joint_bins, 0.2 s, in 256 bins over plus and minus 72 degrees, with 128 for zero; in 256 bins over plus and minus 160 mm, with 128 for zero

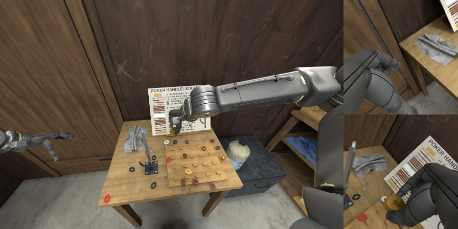R joints 127 47 -117 130 73 -54 77, 453 -90 290, -1 13 -99, 96 27 2, 15, tips 13 17 105, 13 50 105, 5 38 53, -8 36 47, -18 35 43. L joints 114 77 -125 93 119 -43 -7, 521 370 201, -9 -33 -94, -97 26 0, 81, tips 13 10 103, 18 -89 104, 3 -90 105, -11 -90 102, -24 -88 86. Torso joints 720. Base. Camera 138 -17 622, 76 -16 -62, -21 -98 0

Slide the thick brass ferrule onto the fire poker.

130 116 131 126 128 118 150 0 128 128 128 128 128 128 128 128 128 128 128 128 128 128 128 128 128 128 128 128 128 128 255 128 128 128 128 128 128 128 128 128 128 128 128 128 128 128 128 128 128 128
